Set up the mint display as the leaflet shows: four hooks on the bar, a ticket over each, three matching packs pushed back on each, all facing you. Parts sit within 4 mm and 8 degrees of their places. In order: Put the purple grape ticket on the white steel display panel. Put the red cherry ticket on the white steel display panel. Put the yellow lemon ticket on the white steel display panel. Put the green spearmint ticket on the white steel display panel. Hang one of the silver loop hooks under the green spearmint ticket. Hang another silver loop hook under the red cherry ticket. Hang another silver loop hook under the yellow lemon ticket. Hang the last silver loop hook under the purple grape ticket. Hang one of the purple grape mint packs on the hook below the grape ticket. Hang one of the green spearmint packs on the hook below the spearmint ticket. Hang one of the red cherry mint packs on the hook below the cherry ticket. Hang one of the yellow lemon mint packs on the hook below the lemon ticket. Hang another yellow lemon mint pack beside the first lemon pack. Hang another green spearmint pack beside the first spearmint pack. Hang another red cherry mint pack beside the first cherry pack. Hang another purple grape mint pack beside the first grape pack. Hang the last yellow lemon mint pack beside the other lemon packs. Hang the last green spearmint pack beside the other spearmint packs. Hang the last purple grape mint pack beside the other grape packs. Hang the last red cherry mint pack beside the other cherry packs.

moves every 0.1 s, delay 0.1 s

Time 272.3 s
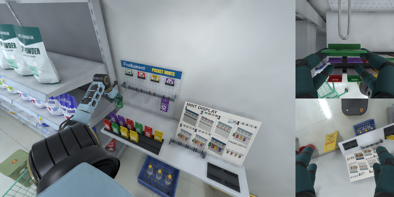C540 R586543255500600500430500571112t519434631i519566631m481566631r481434631e581499179 L442633401514595527590499457052t519533631i519465631m481471631r481528631e424599312 E545540

Lm500501500r500499500
Lt500496500
hold
Li500506499r500501500
Lm500499500
L501499498i500505499
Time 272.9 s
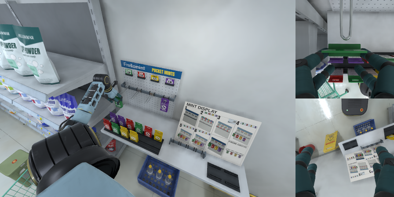C540 R586543255500600500430500571112t519434631i519566631m481566631r481434631e581499179 L442633401513595528590500457052t519533631i519465631m481472631r481528631e424600312 E545540

Lt500497499m500498500r500501500
Lt500497500i500505500
Lm500499500
Lt500496500i500507500m500502500r500499500
Lt500495499i500509499m500503500r500498500
Li500508499
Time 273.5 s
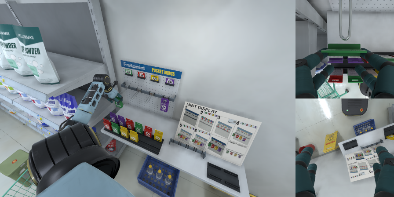C540 R586543255500600500430500571112t519434631i519566631m481566631r481434631e581499179 L442633401513595528590500457052t519533631i519465631m481471631r481528631e424600312 E545540

L503498503i500507499m500501500r500499500
L506498509t500496500i500506499m500499500r500501500
L509499516t500497500m500498500
L512501522i500505499r500502500
L515501530m500498500
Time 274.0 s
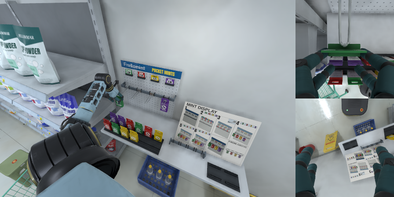C540 R586543255500600500430500571112t519434631i519566631m481566631r481434631e581499179 L444633405513595528590500457052t519533631i519465631m481472631r481528631e427597317 E545540

L518499537
L519497541i500506500
L519496541t500496500i500507500m500501500r500499500
L514495531i500508500m500502500r500498500
L510496520t500495499i500508499
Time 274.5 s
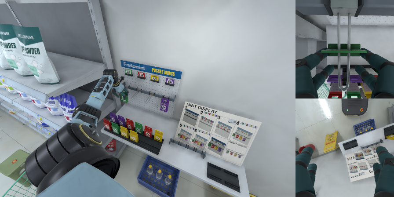C540 R586543255500600500430500571112t519434631i519566631m481566631r481434631e581499179 L452634421513595527590499457052t519533631i519465631m481471631r481529631e439587331 E545540

L505499509
L502501503t500496499i500506499r500501500
L500502500m500499500
Lt500497500i500505499
Lm500498500r500501500
